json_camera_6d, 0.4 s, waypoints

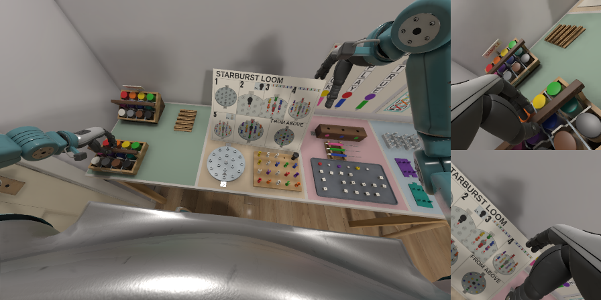R 271 -170 411, 0 50 87, 11 -86 49, 96, tips 15 -12 123, 21 106 124, 4 106 125. L -459 -8 600, 1 49 87, -12 86 -49, 17, tips 15 -31 124, 21 -64 126, 4 -62 125. Base. Camera 604, 0 -50 -87
{"right": {"position": [0.271, -0.170, 0.411], "rotation": [-0.994, -0.098, 0.056, 0.113, -0.863, 0.493], "gripper": 0.096, "thumb": [0.015, -0.012, 0.123], "index": [0.021, 0.106, 0.124], "middle": [0.004, 0.106, 0.125]}, "left": {"position": [-0.459, -0.008, 0.600], "rotation": [0.993, 0.098, -0.062, -0.116, 0.864, -0.490], "gripper": 0.017, "thumb": [0.015, -0.031, 0.124], "index": [0.021, -0.064, 0.126], "middle": [0.004, -0.062, 0.125]}, "base": [0.000, 0.000, 0.000]}

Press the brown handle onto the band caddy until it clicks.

{"right": {"position": [0.271, -0.169, 0.411], "rotation": [-0.994, -0.099, 0.056, 0.113, -0.862, 0.493], "gripper": 0.096, "thumb": [0.015, -0.012, 0.123], "index": [0.021, 0.106, 0.124], "middle": [0.004, 0.106, 0.125]}, "left": {"position": [-0.459, -0.003, 0.608], "rotation": [0.993, 0.092, -0.074, -0.116, 0.860, -0.497], "gripper": 0.000, "thumb": [0.015, -0.036, 0.124], "index": [0.021, -0.058, 0.125], "middle": [0.004, -0.059, 0.125]}, "base": [0.000, 0.000, 0.000]}
